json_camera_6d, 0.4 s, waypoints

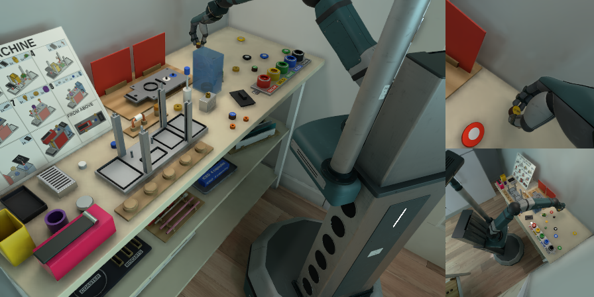R -93 -417 1305, -8 74 67, -69 -52 50, 17, tips 15 30 124, 24 62 125, 6 62 125. Base. Camera 1471, 7 -74 -66
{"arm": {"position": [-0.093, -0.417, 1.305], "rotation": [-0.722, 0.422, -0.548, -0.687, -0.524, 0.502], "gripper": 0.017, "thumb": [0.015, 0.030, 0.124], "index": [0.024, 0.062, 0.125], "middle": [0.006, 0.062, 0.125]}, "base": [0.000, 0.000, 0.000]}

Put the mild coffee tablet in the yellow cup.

{"arm": {"position": [-0.005, -0.396, 1.270], "rotation": [-0.760, 0.393, -0.518, -0.646, -0.540, 0.540], "gripper": 0.002, "thumb": [0.015, 0.039, 0.122], "index": [0.023, 0.059, 0.124], "middle": [0.006, 0.058, 0.123]}, "base": [0.000, 0.000, 0.000]}
